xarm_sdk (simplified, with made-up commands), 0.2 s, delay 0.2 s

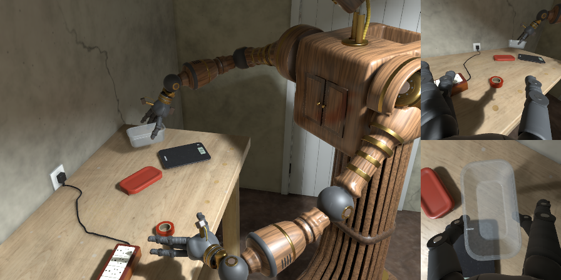R 541 -621 122, 49 -8 -87, -16 -99 0, 77, tips 0 -49 145, 23 87 141, 0 46 147, -23 78 145. L 696 31 141, 18 -98 -6, -98 -18 -3, 126, tips 0 76 145, 23 -103 129, 0 -74 147, -23 -102 129. Camera 1007 866 936, -39 -77 -50, -88 47 -4
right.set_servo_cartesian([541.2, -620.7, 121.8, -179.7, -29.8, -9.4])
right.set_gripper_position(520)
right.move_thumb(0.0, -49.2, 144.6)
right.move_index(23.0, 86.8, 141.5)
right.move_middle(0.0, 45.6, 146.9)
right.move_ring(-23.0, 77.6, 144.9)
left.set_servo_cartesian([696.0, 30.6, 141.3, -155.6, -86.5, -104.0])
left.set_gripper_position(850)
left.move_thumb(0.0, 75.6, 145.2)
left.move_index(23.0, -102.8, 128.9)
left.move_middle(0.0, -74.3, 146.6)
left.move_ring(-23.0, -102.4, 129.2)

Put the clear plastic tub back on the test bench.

right.set_servo_cartesian([522.8, -691.2, 89.4, -179.8, -28.3, -24.7])
right.set_gripper_position(416)
right.move_thumb(0.0, -33.1, 144.5)
right.move_index(23.0, 88.9, 140.0)
right.move_middle(0.0, 14.9, 141.7)
left.set_servo_cartesian([696.4, 30.6, 140.8, -156.0, -86.5, -103.7])
left.move_thumb(0.0, 75.4, 145.3)
left.move_index(23.0, -102.7, 129.0)
left.move_middle(0.0, -74.0, 146.0)
left.move_ring(-23.0, -102.1, 128.9)
